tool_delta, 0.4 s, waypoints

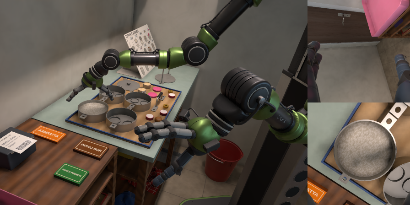R -224 572 975, -11 97 22, 93 2 38, 126, tips 0 -97 131, 12 95 133, -12 95 133. L 38 338 367, -87 34 -36, 31 94 13, 126, tips 0 75 145, 12 -74 147, -12 -74 147. Base. Camera 663, 6 49 87, 99 -12 0

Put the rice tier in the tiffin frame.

R489502547500500501500t500500499i500501499m500501499 L500501501 B500500500
